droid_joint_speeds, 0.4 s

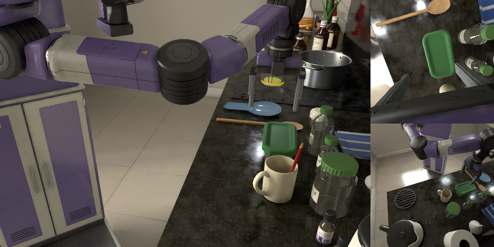R joints -40 84 -71 70 -103 106 -28, 516 600 1086, 0 0 -100, 70 71 0, 110. Torso joints 470. Camera 1145 -46 1507, -76 43 -49, 50 87 -1

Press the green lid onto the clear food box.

done
